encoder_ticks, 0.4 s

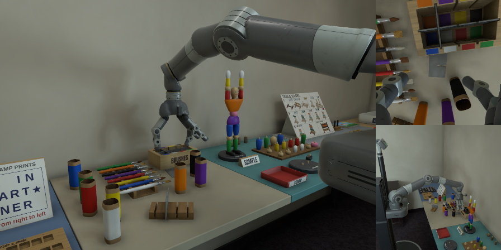R joints -31 71 -45 50 19 86 64, 780 171 123, 0 0 -100, -5 -100 0, 101, tips 0 -68 176, 30 121 161, 0 56 178, -30 125 157. Torso joints 746. Base. Camera -154 592 403, 87 -45 -20, -46 -89 0
1697,2852,1540,2620,2267,3024,2778,101,0,-68,176,30,121,161,0,56,178,-30,125,157,746,0,0,2048

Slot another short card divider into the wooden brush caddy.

1698,2861,1543,2620,2273,3012,2782,70,0,-54,176,30,125,157,0,37,165,-30,124,157,746,0,0,2048
